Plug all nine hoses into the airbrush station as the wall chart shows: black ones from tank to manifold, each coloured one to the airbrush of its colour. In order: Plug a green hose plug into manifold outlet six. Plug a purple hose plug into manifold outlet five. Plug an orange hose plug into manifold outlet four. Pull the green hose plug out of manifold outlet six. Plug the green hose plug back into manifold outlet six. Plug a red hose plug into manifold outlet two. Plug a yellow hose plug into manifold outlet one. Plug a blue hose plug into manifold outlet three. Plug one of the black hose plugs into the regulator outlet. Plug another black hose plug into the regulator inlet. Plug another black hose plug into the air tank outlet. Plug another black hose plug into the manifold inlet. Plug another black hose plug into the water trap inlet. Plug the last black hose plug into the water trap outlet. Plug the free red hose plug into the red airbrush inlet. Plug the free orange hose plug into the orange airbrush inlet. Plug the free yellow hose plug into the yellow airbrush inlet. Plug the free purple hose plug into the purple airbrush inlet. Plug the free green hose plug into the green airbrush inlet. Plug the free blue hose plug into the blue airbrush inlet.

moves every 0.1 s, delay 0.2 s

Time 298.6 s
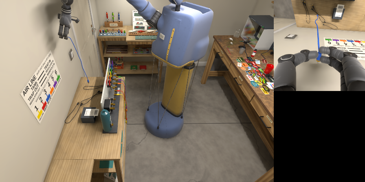C543 R373634542467594499503500400002t500486659i515508661m485512661e446557643

R502443500500500505500t500517489i500485491m500485492e533478482
R502453500501500504500t500515491i500487493m500487493e528483482
R503465499501501504500t500514492i500488493m500488494e517491485
R502475499m500488493e510497490
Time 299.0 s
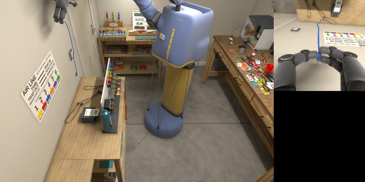C543 R374608542461592498503500400002t500486659i515508661m485512661e461546639

R501487500t500514491
hold
R503498500
hold
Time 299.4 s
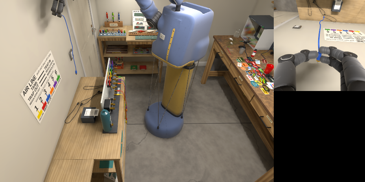C543 R373600542458591499503500400002t500485659i515508661m485512661e467542635

hold
hold
R503498499
R504498499
